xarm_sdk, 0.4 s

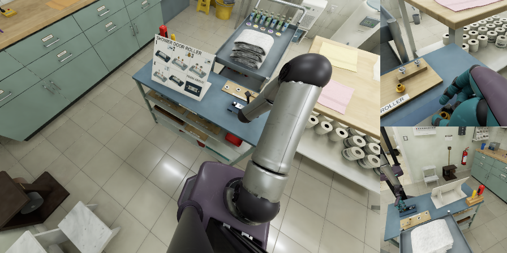R 606 29 838, 55 29 -78, 47 -88 0, 7, tips 15 32 123, 15 65 124, 6 44 71, -9 41 62, -21 39 56. Base. Camera 0 178 1580, 41 17 -90, 39 -92 0
arm.set_servo_cartesian([606.0, 28.6, 838.3, 180.0, -38.5, 28.2])
arm.set_gripper_position(61)
arm.move_thumb(15.4, 32.5, 123.1)
arm.move_index(15.4, 65.2, 124.2)
arm.move_middle(6.2, 43.5, 70.5)
arm.move_ring(-9.5, 40.8, 62.4)
arm.move_little(-20.9, 39.1, 56.1)
base.move(0.0, 0.0, 0.0)

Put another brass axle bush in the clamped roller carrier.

arm.set_servo_cartesian([672.6, 34.3, 841.1, 180.0, -42.8, 28.7])
arm.set_gripper_position(97)
arm.move_thumb(15.5, 28.1, 124.2)
arm.move_index(15.4, 65.3, 125.2)
arm.move_middle(6.2, 43.5, 73.4)
arm.move_ring(-9.5, 39.9, 65.8)
arm.move_little(-21.4, 38.7, 60.1)
